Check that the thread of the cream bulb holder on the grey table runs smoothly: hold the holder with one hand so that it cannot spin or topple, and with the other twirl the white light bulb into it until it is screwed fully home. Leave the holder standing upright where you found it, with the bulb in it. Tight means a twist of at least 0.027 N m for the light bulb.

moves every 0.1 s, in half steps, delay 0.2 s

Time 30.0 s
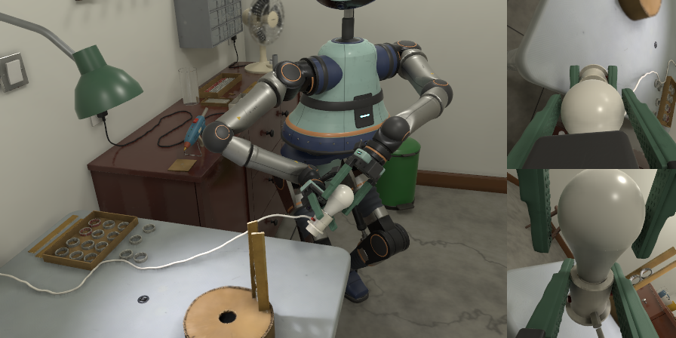C527 R538657486511502401431428491039e470621541 L542651495434568468437427475068e626609570

L500500500567432532500
L500500500565434530500
L500500500565432530500
L500498500563434530500
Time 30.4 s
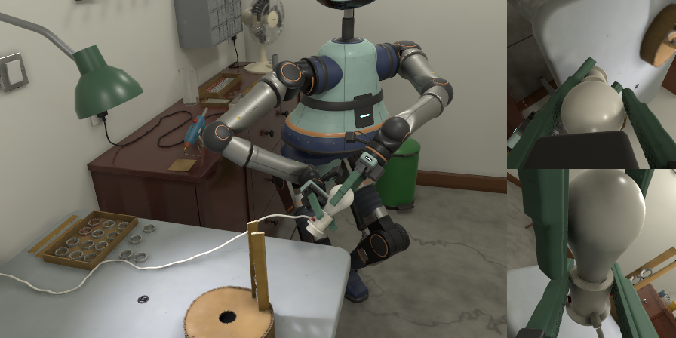C527 R538657486511502401431428491039e470621541 L542651495434568468480444420068e626608570

L500498500552446525500
L500500500537462518500
L500502500520480510500
L500500500
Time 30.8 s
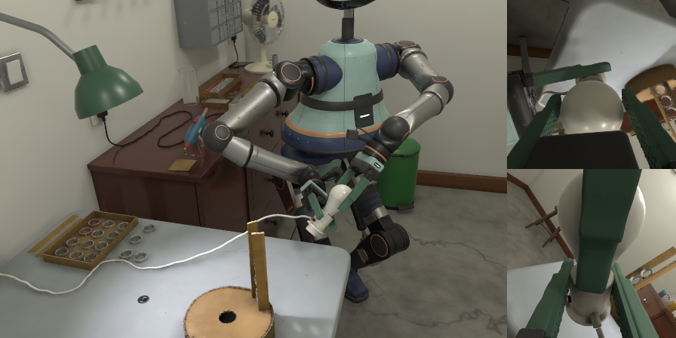C527 R538657486511502401431428491039e470621541 L542651495434568468527482405068e626606570

hold
L500500500500500500486
hold
hold
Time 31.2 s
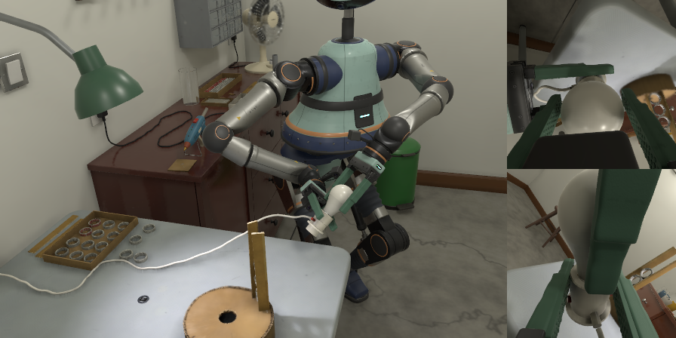C527 R538657486511502401431428491039e470621541 L542651495434568468533489406068e626606570

hold
L500500502496502499500
L500500502485514493494
L500500500470530486500
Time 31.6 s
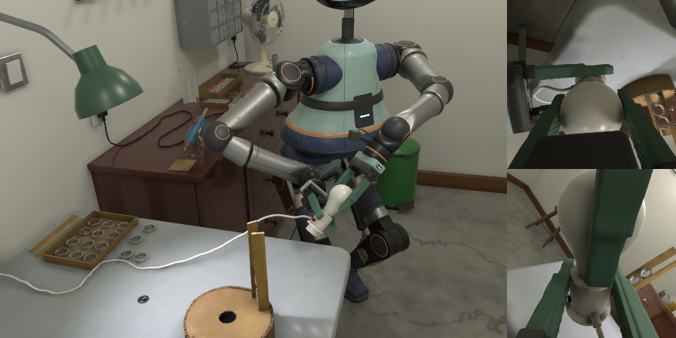C527 R538657486511502401431428491039e470621541 L542651495434568468534489406058e626606570

L498500500455548478500
L500500500445560472500
L500500502448554475500
L500500502461542482500
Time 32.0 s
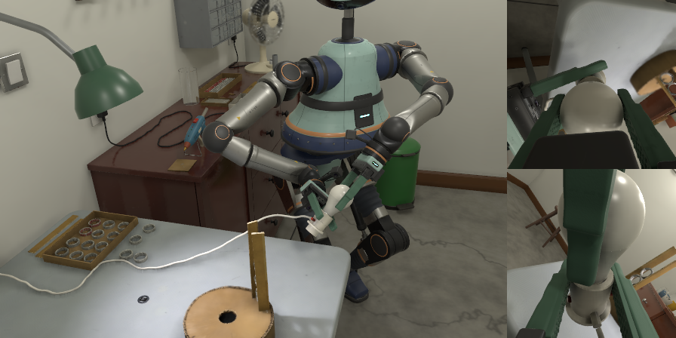C527 R538657486511502401431429491039e469621541 L542651495434568468505461408058e626607570

L500500502469534483500
L500502502471532484500
L500502502474528486500
L500502502480524488500
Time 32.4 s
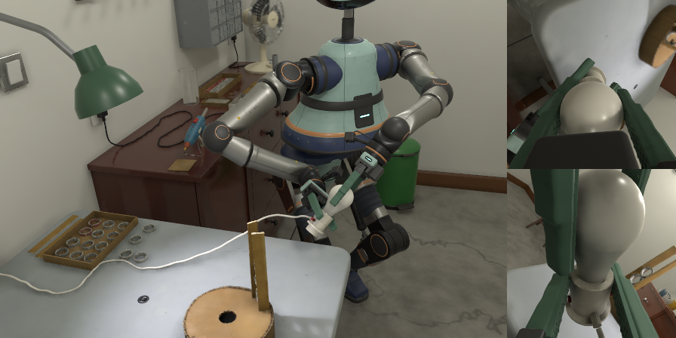C527 R538657486511503401430429491039e470621541 L542651495434568467472437427058e626608570

L502500502484520488500
L502500502486518491500
L502502502486518491500
L500502502486516491500
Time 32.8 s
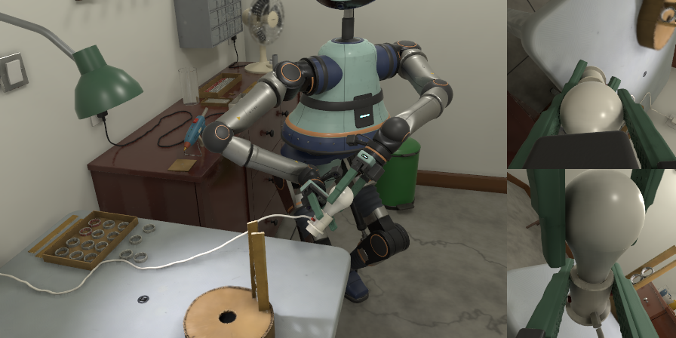C527 R538657486511503401430429491039e470621541 L542651495434567467456430444058e626609570

L500502502486516489500
L502502502486516489500
L502502502486516489500
L502502502486516489500
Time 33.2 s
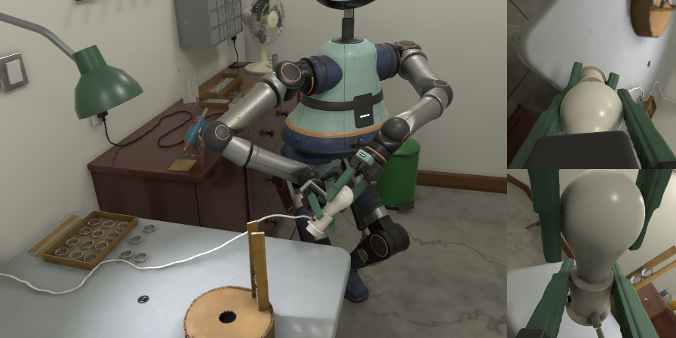C527 R538657486511502401430429491039e469621541 L542651495433567467446426459058e626609570

L500502502488516489500
L500502502488516489500
L502502502491512492500
L502502502493508492500
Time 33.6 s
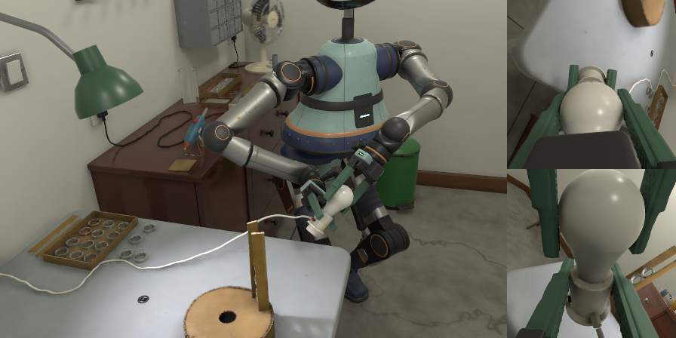C527 R538657486511502401430429491039e469621541 L542651495433567468438426474058e626610571

R500500500502500500500 L500500500500498500500
hold
hold
hold
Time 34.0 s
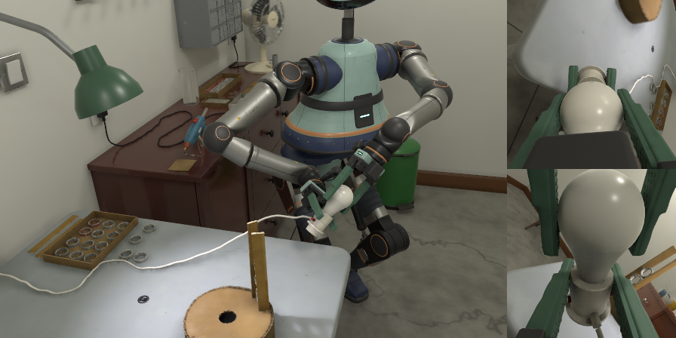C527 R538657486511502401430429491039e470621541 L542651495433567468437426477058e626610571

hold
L500500500500500500518
hold
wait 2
L502498500
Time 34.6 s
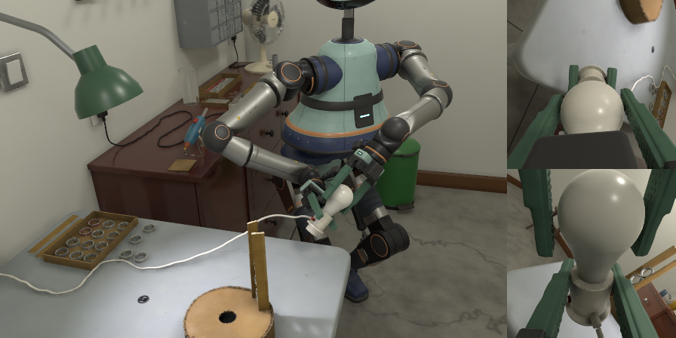C527 R538657486511502401430429491039e469621541 L542651495433567468437426477070e626610571

L511488504
R498500500 L525476509
R490500500501498496500 L543458519
R476502499504498491500 L554444526
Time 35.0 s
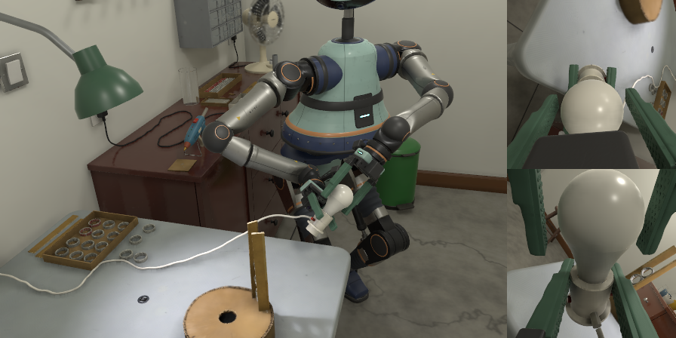C527 R538657486511502401430429491039e469621541 L542650495433567468437426477076e627609571

R454502496509496486500 L561438529
R436502495512496480500 L557442528
R424504494516494475500 L545456522
R419504495516494473500 L528472514
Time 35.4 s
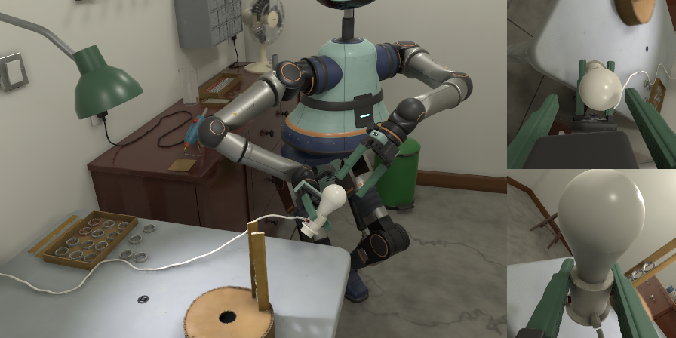C527 R533657485513505401426434487039e465616544 L553639500433567467437426477076e642604572

R417504495516494473500 L511488506
R416504492516492473500 L504496501
R418504493516492473500
R417502495516494473500
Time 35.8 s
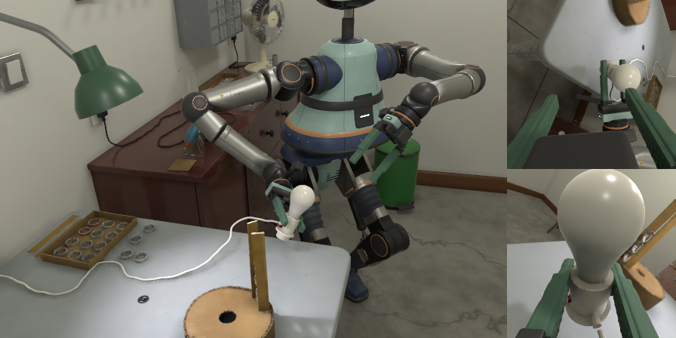C527 R516658484519513403415452477039e454601556 L560632504433567467437426477076e649600575

R417502495516494473500
R417502495516494473500
R417502495516494473500e492472537
R421504496516494473500
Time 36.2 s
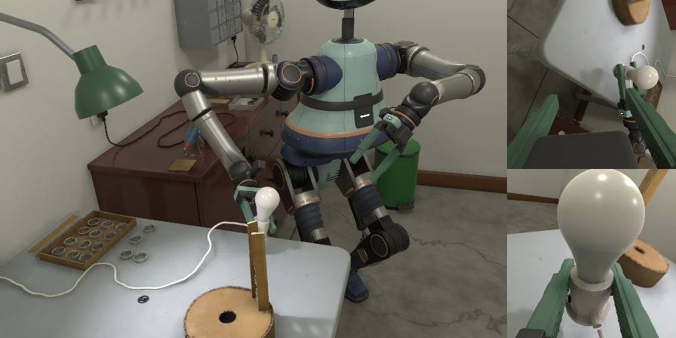C527 R498659482527520406409473468039e450589566 L560632504433567468437426477076e649600575

R431512498515496477500
R447522497512496482500
R466524497
R484522499
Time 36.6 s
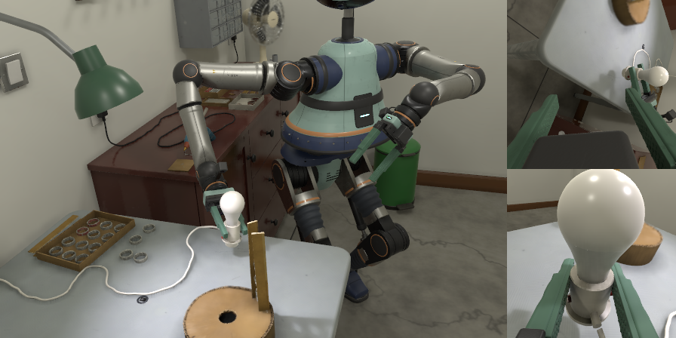C527 R481660481535525410408495462039e449585571 L560632504433567468437426477076e649600575

R496512501500500498500
hold
hold
hold
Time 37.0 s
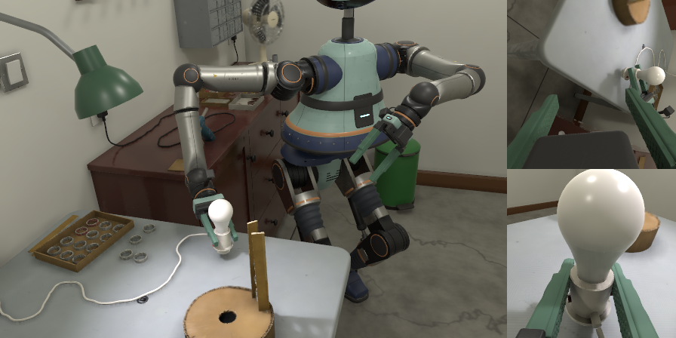C527 R476665481538526411408500461039e450587568 L560632504433567468437426477076e649600575

hold
R500510498
R500520498
R500522500
R498516500
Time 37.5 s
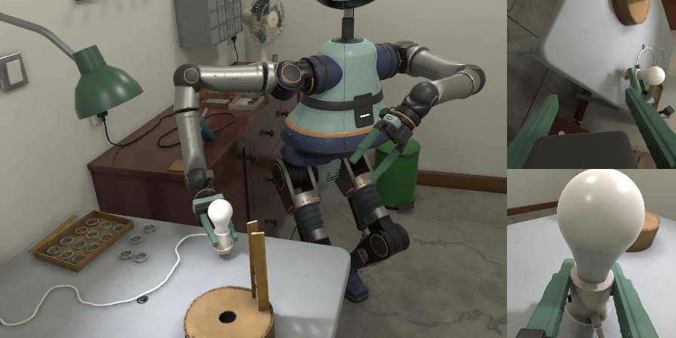C527 R476665481538526411408500461039e450587568 L560632504433567468437426477076e649600575

R500510500
hold
hold
R500500500500500500527
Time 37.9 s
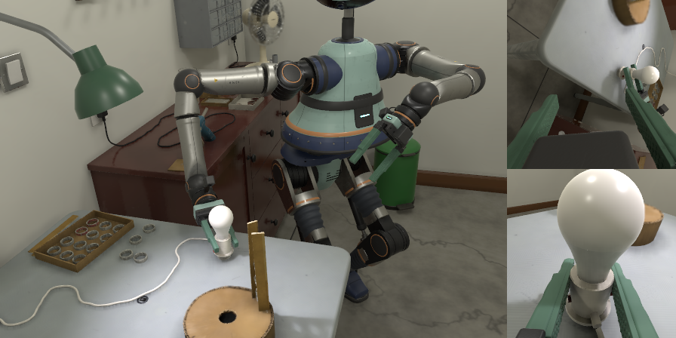C527 R476669481538526411408500461039e450590566 L560632504433567468437426477076e649600575

hold
hold
R500500500
hold
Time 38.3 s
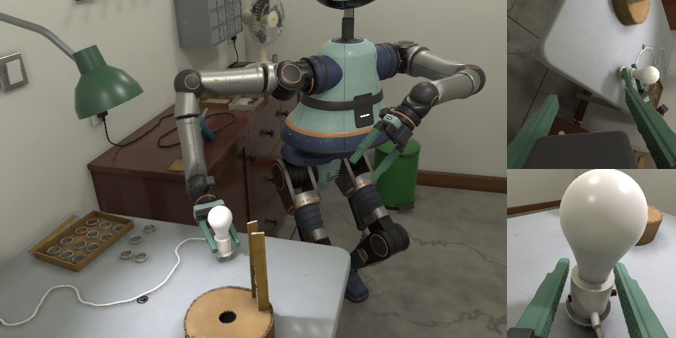C527 R476669481538526411408500461054e450590566 L560632504433567468437426477076e649600575

hold
R497498505502500502500
R492494517505500503500
R484486537511500504500
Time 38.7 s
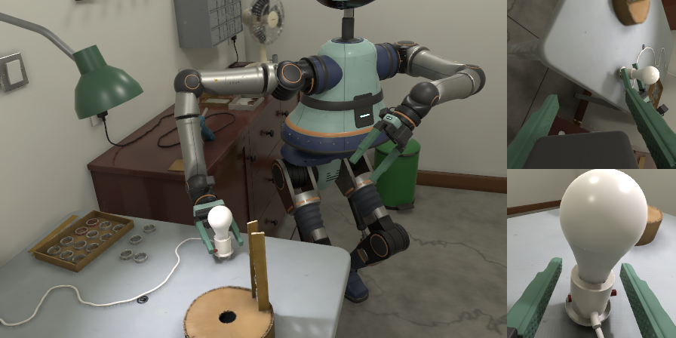C527 R476669481538526411408500461066e450590566 L560632504433567468437426477076e649600575

R475478560517500506500
R470472575519500508500
R467470577521500508500
R471474568519500508500
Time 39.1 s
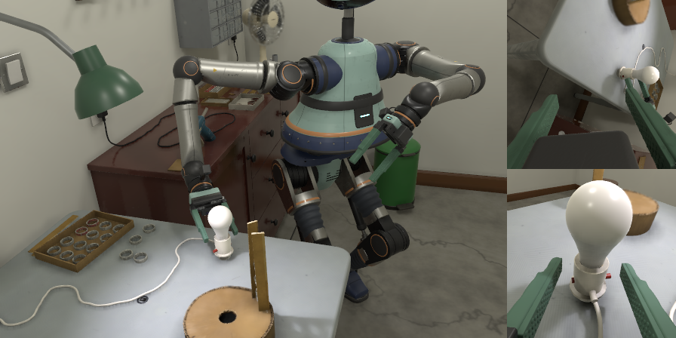C527 R472665490536536414408500461066e450582572 L560632504433567468437426477076e649600575

R482482547513498505500
R490492527
R496496509502500500500
hold
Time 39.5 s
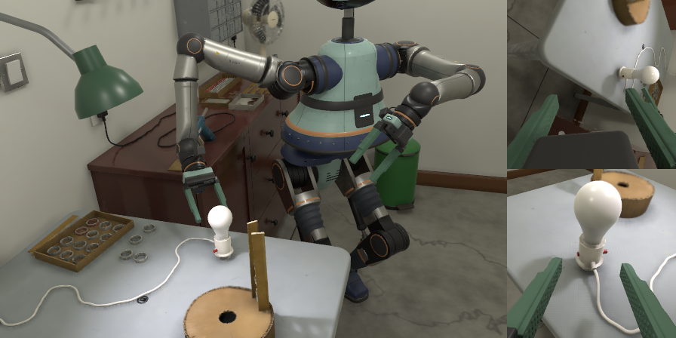C527 R467661503534547419408500461066e453568579 L560632504433567468437426477076e649600575

hold
hold
R489502496502510500490
R475502491504522501500e498502520
R460502485506538501500e496502530
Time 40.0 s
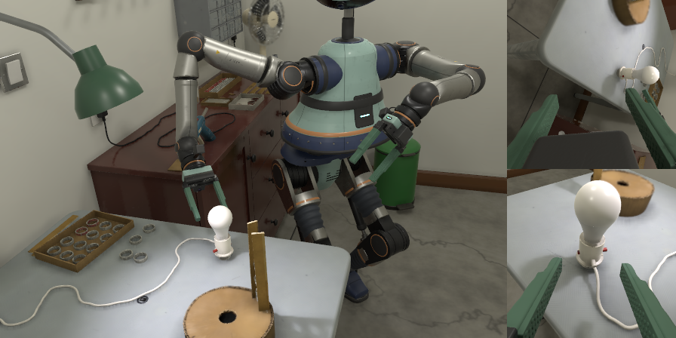C527 R467660504534547419408500461066e453567580 L560632504433567468437426477076e649600575

R446502483508550500500e497502524
R444502482508554500500e502494498
R448504485508552500492e515480460
R444506484508556500500e521478437
